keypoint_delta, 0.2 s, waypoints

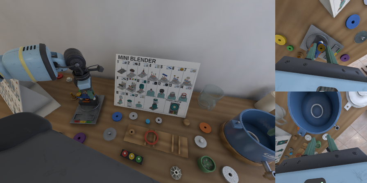R 440 336 113, 0 100 1, 61 1 -79, 38. L -249 441 381, 0 100 0, 30 0 -95, 32. Base. Head 22 48. Camera 552, 0 74 67, 100 0 0

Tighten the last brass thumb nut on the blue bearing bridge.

L500500500498500507502500493 B500500500
